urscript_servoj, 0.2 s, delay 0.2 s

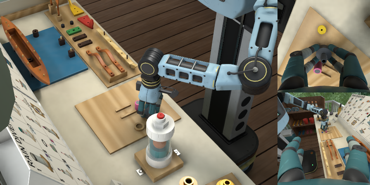R joints -29 56 53 117 -47 93 -148, 335 -316 332, 20 89 -41, 97 -23 -2, 112, tips 19 -66 131, 19 66 131, -19 66 131, -19 -66 131. L joints 50 39 -70 100 -121 88 92, 445 151 26, 0 0 -100, 81 59 0, 20, tips 19 18 131, 19 -18 131, -19 -18 131, -19 19 131. Torso joints 703. Base. Camera 1013 951 1080, -39 -60 -70, -84 55 0
servoj([-0.5045, 0.9717, 0.9330, 2.0391, -0.8142, 1.6210, -2.5841]) # right
rq_move(0) # right
set_thumb([0.019, -0.066, 0.131]) # right
set_index([0.019, 0.066, 0.131]) # right
set_middle([-0.019, 0.066, 0.131]) # right
set_ring([-0.019, -0.066, 0.131]) # right
servoj([0.8712, 0.6835, -1.2218, 1.7430, -2.1144, 1.5349, 1.6003]) # left
rq_move(209) # left
set_thumb([0.019, 0.018, 0.131]) # left
set_index([0.019, -0.018, 0.131]) # left
set_middle([-0.019, -0.018, 0.131]) # left
set_ring([-0.019, 0.019, 0.131]) # left
set_torso([0.703])
set_base([0.000, 0.000, 0.0000])

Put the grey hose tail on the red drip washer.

servoj([0.8781, 0.6853, -1.2154, 1.7555, -2.1068, 1.5510, 1.6147]) # left
rq_move(255) # left
set_thumb([0.019, -0.004, 0.121]) # left
set_index([0.019, 0.014, 0.114]) # left
set_middle([-0.019, 0.013, 0.114]) # left
set_ring([-0.019, -0.013, 0.114]) # left
